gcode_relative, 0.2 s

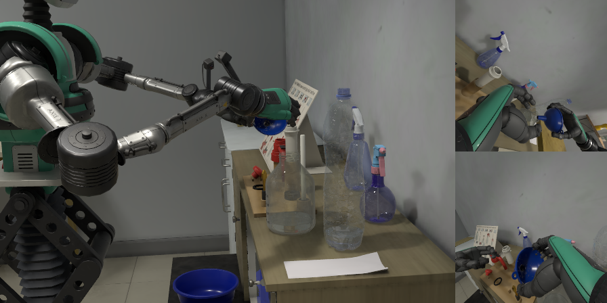R 524 -45 1123, -3 81 -59, 95 21 23, 72, tips 15 4 125, 21 91 126, 4 91 125, -12 88 122, -28 88 109. L 489 103 1127, 15 -99 0, -96 -15 24, 40, tips 15 -19 124, 24 -74 126, 6 -74 126, -10 -40 66, -21 -39 59. Base. Camera 363 -1371 1331, 5 98 -21, 100 -6 -5

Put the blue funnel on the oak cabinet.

T1 G91 G1 X-2.5 Y1.7 Z-0.3 A3.3 B0.8 C-0.4 S57.3
T2 G91 G1 X1.8 Y-2.3 Z2.5 A2.2 B-0.9 C0.8 S39.9
